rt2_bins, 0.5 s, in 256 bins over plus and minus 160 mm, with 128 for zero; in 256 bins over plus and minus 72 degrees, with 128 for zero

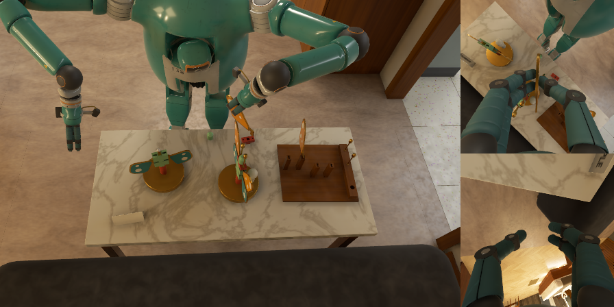R 429 -358 153, 41 -12 -91, 86 40 33, 35, tips 0 -26 145, 12 26 147, -12 25 147. L 362 168 343, -28 -34 -90, -76 64 0, 0, tips 0 8 145, 12 -7 146, -12 -7 147. Base. Camera 1024 142 1193, -50 2 -86, -7 100 6

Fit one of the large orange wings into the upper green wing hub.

0 128 128 128 128 128 128 185 128 128 128 128 128 128 128 128 128 157 40 132 127 129 162 255 128 128 128 128 128 128 128 128 128 128 128 128
